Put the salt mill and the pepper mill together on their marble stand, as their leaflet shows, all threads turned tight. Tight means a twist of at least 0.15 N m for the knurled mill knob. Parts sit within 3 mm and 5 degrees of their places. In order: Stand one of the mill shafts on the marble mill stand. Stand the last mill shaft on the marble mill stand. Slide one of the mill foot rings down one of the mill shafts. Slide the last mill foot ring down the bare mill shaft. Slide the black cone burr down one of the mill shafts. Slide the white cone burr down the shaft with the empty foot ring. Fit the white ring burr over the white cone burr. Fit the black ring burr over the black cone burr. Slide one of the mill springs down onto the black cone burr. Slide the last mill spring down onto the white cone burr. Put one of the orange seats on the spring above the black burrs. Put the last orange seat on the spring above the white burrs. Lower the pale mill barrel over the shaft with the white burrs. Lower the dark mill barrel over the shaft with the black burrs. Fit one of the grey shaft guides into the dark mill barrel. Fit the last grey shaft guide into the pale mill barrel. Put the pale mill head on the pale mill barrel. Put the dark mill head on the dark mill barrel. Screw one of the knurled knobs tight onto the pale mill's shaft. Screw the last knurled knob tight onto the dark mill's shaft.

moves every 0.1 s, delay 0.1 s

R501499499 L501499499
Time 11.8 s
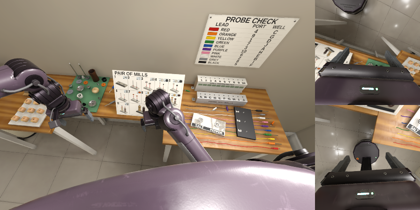C558 R501649313500600500599500517110e554626247 L411641317500600500401500483110e377545258 E490557

R501501499 L501501499
R501506499e499507501 L501506499e501507502
R502513499e498515501 L502513499e501514502
R501519499e498520501 L502518499e501520502
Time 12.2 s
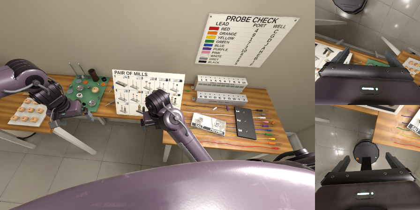C558 R501649313500600500599500517110e554626247 L411642317500600500401500483110e377545258 E490557

R501524499e500520501 L501523499e501522502
R501525499e500520500 L501525499e501523502
R501521499e499520501 L501521499e501521502
R501519499e498520502 L501518499e501520502
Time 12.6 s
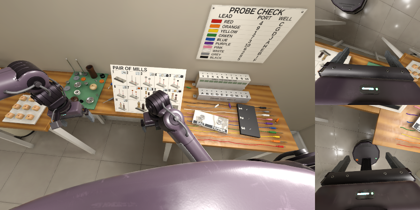C558 R501650312500600500599500517110e555626246 L411643317500600500401500483110e377545259 E490557

R501519499e499520502 L501518499e501520502
R501519499e498520501 L501518499e501520502
R501519500e498520501 L501519499e501520502
R501519500e499520502 L501518499e501520502
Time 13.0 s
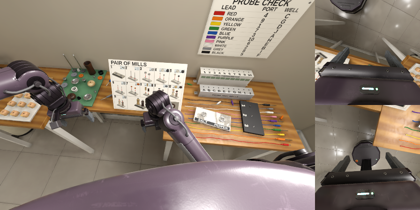C558 R501650313500600500599500517110e555626246 L411643317500600500401500483110e377545259 E490557

R501519499e499520502 L501518499e501520502
R502520499e499520501 L502519499e501520502
R502519499e498520501 L502519499e501520502
R501517499e498520502 L501517499e501520501
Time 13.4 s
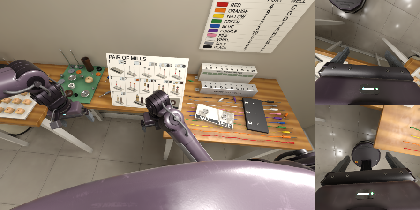C558 R501650313500600500599500517110e555626246 L411643317500600500401500483110e377545259 E490557

R501514499e497520503 L501513500e500518500
R501508499e497514503 L501507499e501512501
hold
hold
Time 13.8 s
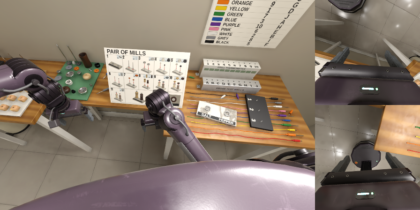C558 R501648312500600500599500517110e554626247 L411641317500600500401500483110e377544258 E490557

hold
hold
hold
B500501499
B501506496
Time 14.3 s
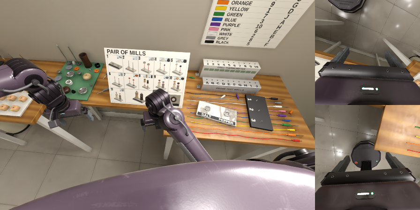C558 R501648312500600500599500517110e554626247 L411641317500600500401500483110e376544258 E490557

B503513491
B504520486
L498501500 B505526482
B507533477
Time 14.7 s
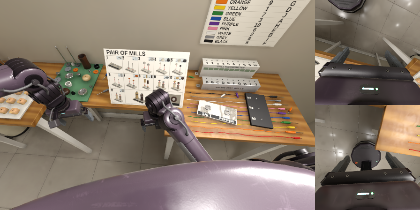C558 R500649313500600500599500517110e552626246 L410641317500600500401500483110e374545259 E490557

B508539473
B509543469
B510548466
B511552463
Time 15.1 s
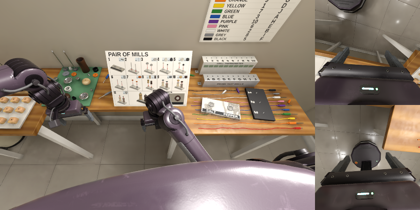C558 R501648313500600500599500517110e551626246 L411641318500600500401500483110e374545260 E490557

B512555461
B513558459
B514560458
B514560457
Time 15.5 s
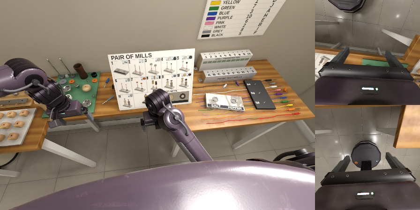C558 R501648313500600500599500517110e551626246 L411641318500600500401500483110e374545261 E490557

B513560457
B513559458
B513558459
B512556460
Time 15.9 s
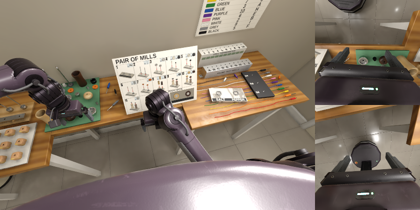C558 R501648313500600500599500517110e552626246 L411641317500600500401500483110e374545261 E490557

B511552462
B511549465
B510544469
B508539472
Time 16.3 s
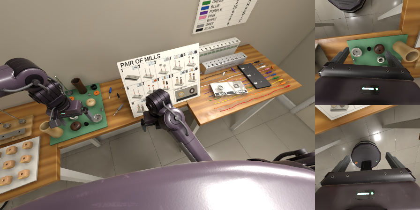C558 R501648313500600500599500517110e553626246 L411641317500600500401500483110e375544260 E490557

B507534476
R502499499 B506528480
B504521485
B502515490
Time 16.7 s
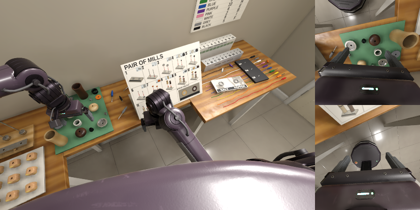C558 R502648313500600500599500517110e554626246 L411641317500600500401500483110e377544259 E490557

B501508495
hold
hold
hold
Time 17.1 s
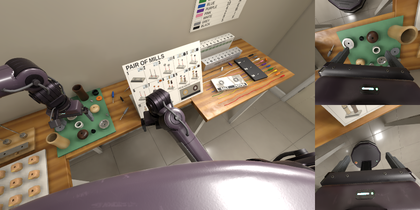C558 R501648313500600500599500517110e555626247 L411641317500600500401500483110e377544258 E490557

hold
hold
hold
hold
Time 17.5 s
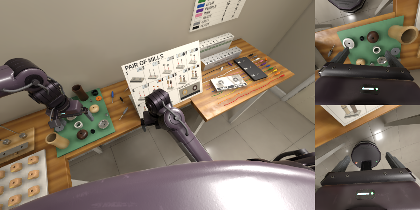C558 R501648313500600500599500517110e554626247 L411641317500600500401500483110e377545258 E490557

hold
E502500
E518497
E548491
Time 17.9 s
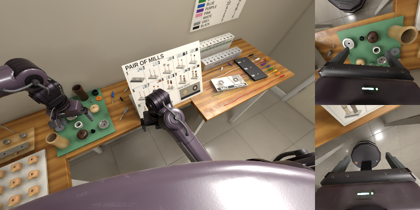C558 R501648313500600500599500516110e554626246 L411641318500600500401500484110e377545259 E490557

E582485
E609480
E620478
E614479
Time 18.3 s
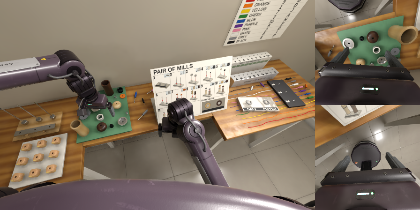C554 R529650306500600500598500481110e556627226 L447643343500600500402500519110e394546299 E511553

E591484
E556490
hold
hold
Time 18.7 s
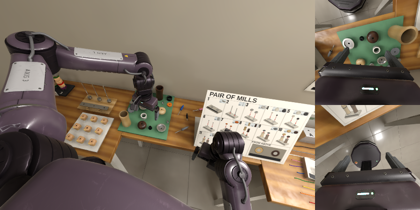C550 R555651289500600500584500446110e550629205 L491644353500600500415500553110e426547333 E532549

hold
hold
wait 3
L500499499500501500500
L500498500501503500500
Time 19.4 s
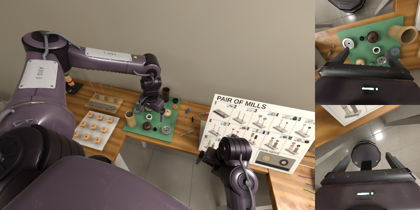C550 R556651288500600500583500445110e549629204 L493644354500600500417500555110e428547334 E533549

L500496501501506500500
L500494501502509500500
L500492502502512499500
L500491504503515499500
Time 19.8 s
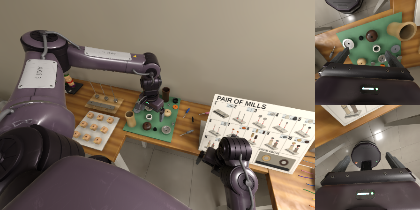C550 R556651288500600500583500445110e549629204 L493642354500600502423499564110e427546333 E533549

L500490505503518500500
L500489505504521501500
L501487505505524500500e498492498
L501486505505526501500e498491498
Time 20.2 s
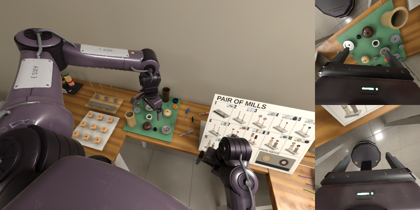C550 R556651288500600500583500445110e549629204 L493638357502600506446496584110e425544332 E533549

L500485506505528501500e496492497
L499484506506530502500
L500483506506531503500
L500483506507532503500
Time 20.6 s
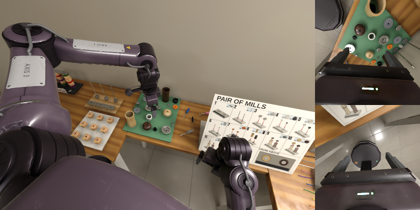C550 R556651288500600500583500445110e550629204 L493632360504599513487487598110e423541331 E533549

L500482506507534504500e495493496
L500482506507534505500e496491496
L500481506508534506500e496492496
L499482505508534506500e495493495
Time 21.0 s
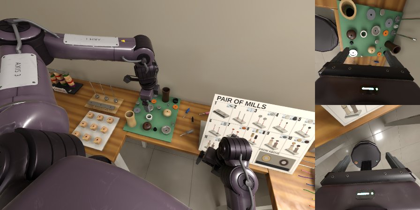C550 R556651288500600500583500445110e550629204 L493624364507598521538478590110e420538329 E533549

L499482504508534507500
L500482504509533507500
L500483504509532508500
L500483503508531508500e496494496
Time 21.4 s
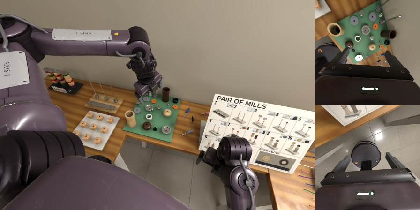C550 R556651288500600500583500445110e550629204 L493616366510595529579475555110e417536326 E533549

L500484502508529508500e496492495
L500485502508527508500
L500486502507525508500
L500487502507523508500
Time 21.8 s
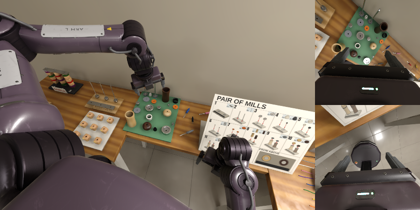C550 R556651288500600500583500445110e550629204 L493610368512593536597482513110e414534324 E533549

L500488501507521508500
L500489500506519507500
L500491499505516506500e497496497
L500492499504513505500
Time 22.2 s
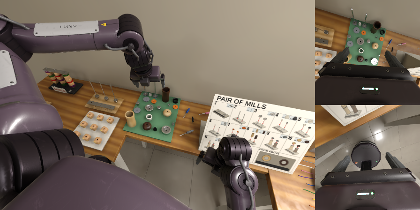C550 R556651288500600500583500445110e550629204 L493605369514590540598493481110e412534323 E533549

L500493500504510504500
L500496500503507502500
L500497499501504501500
hold
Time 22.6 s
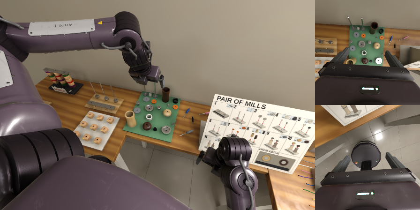C550 R556651288500600500583500445110e550629204 L492603370516589543594499467110e411534322 E533549

hold
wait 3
L501499497
hold
hold
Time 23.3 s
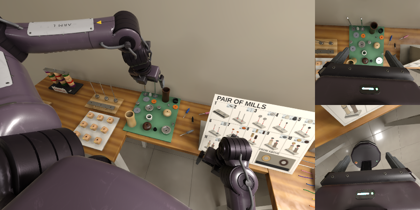C550 R556651288500600500583500445110e550629204 L493603369516589542594499467110e411534322 E533549

L501502504501500500460
L502506512502500500460
L503512524502500500460
L504517534503500499500e510511510
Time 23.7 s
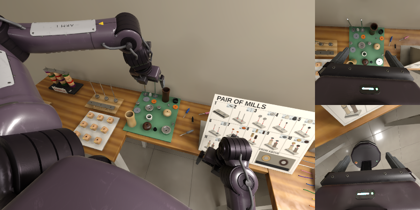C550 R556651288500600500583500445110e550629204 L493605374515589544594500467110e413534324 E533549

L505520541504500499460e511515512
L505522544504500499460
L506521546504500498460
L505521545505500498465e517512512
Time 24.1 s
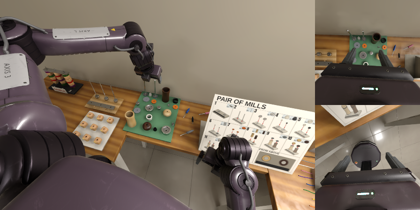C550 R556651288500600500583500445110e550629204 L496615392516586548594501467054e420539329 E533549

L504519540
L504517534504499499500
L504512525
L502509515502500499500
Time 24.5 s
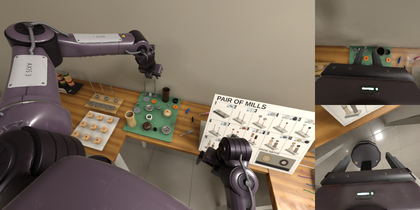C550 R556651288500600500583500445110e550629203 L497624409517584552595501468027e427542333 E533549

L501505508
L501502503
L500500500501500500500
hold
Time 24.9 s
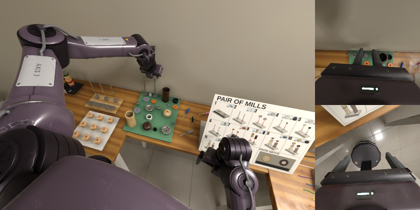C550 R556651288500600500583500445110e550629203 L498626413518583553594500467027e429543334 E533549

hold
hold
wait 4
L500507499
L500516500
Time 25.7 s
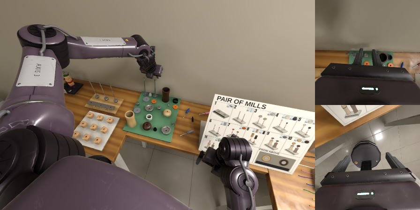C550 R556651288500600500583500445110e549629204 L498627413518583553595500467027e429544334 E533549

L500526500
L500532499
L500530498
L500522498
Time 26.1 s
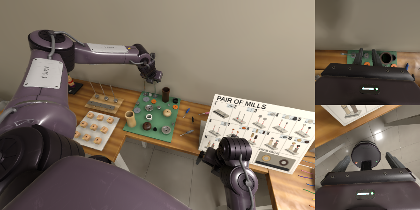C550 R556651288500600500583500445110e549629203 L498639414518583553595501467027e432549335 E533549

L500513499
L500507498
hold
hold
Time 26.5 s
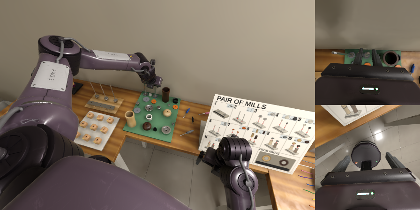C550 R556651288500600500583500445110e549629203 L498645414518583553595501467027e432551336 E533549

L500499499500500500474
hold
hold
hold
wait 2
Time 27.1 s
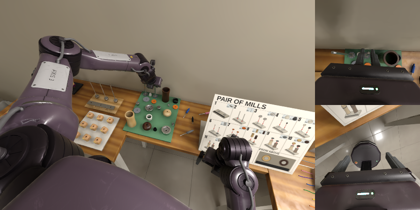C550 R556651288500600500583500445110e549629203 L497645414518583553595500467006e433551336 E533549

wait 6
L500498499
hold
hold
L500491498500500500500
L500482498
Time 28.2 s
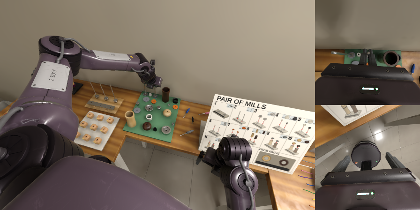C550 R556651288500600500583500445110e549629203 L497645414518583553595500467005e432551335 E533549

L502471496500499500500
L505463491500498500500
L511457486500497500500
L515455481500495500500
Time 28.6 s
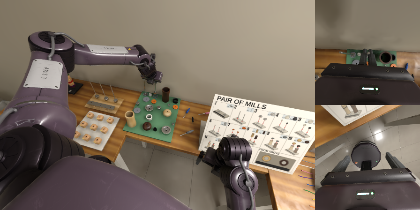C550 R556651288500600500583500445110e550629203 L499632412517583554595500469005e429545334 E533549

L516454478500494500500
L517454477500494501500
L517454477500494501500e515479501
L518454476500494500500e516478500
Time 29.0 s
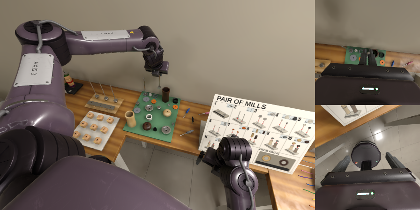C550 R556651288500600500583500445110e549629204 L506612403513583555597500477005e432538334 E533549

L517454476499494500500e518479500
L517454476499494500500e521474498
L518454476500495500500e524463493
L518455476500495501500e526458488
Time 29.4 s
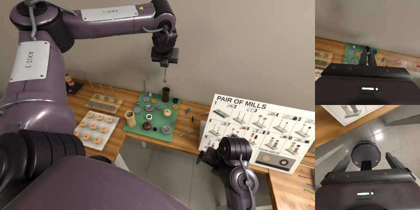C550 R556651288500600500583500445110e549629204 L513592393508583555599499486005e439525332 E533549

L516458477500494501500e526458484
L514463480500495500500e524461481
L510471485500496500500e519470483
L507479489500497500500e515479487
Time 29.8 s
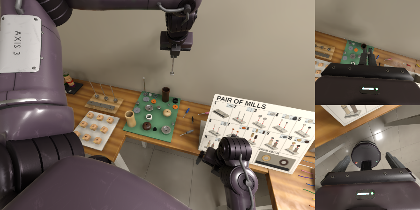C550 R555651288500600500583500445110e549629204 L519574385504583556600500493005e447509324 E533549

L504488493e510486490
L502493496e507492494
L501496497500500500500e505497498
hold
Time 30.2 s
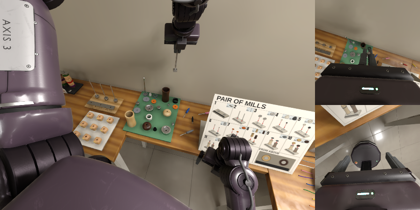C550 R556651288500600500583500445110e549629204 L521570382503583556600500495005e450504321 E533549

hold
hold
hold
L500500498
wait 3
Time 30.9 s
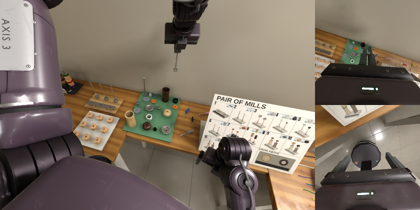C550 R556651288500600500583500445110e549629204 L521570382502583556600500495005e450504321 E533549

B501498498
B502494490
B505488479
B507482468
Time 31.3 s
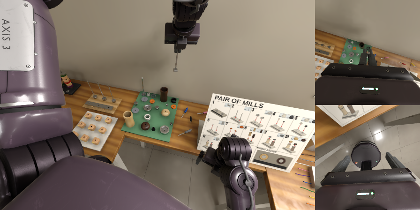C550 R557651288501600500583499445110e551629203 L522570382503583556600500495005e452504321 E533549

B510475458
B512470448
B513465440
B513462434
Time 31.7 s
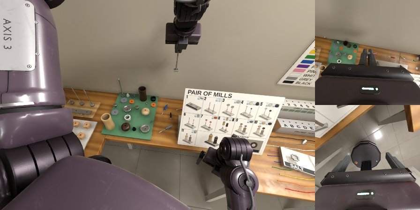C550 R556651288500600500583500445110e550629203 L522570382502583556600500495005e451504320 E533549

B514459429
B515456425
B516455423
B516455423
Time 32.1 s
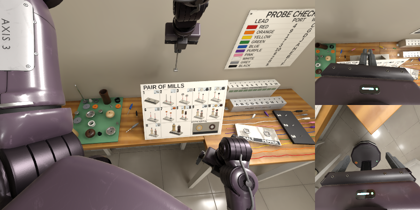C550 R556651288500600500583500445110e549629203 L521570382502583556600500495005e450504321 E533549

B515456424
L499499498 B515457427
B514460431
B513463437
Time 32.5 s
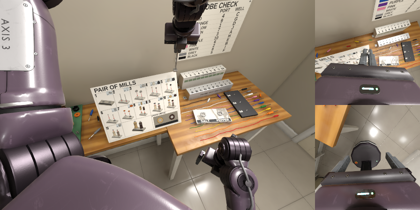C550 R555651288500600500583500445110e549629203 L521570382502583556600500495005e449504321 E533549

B512468444
B511473452
B508478462
B506484473
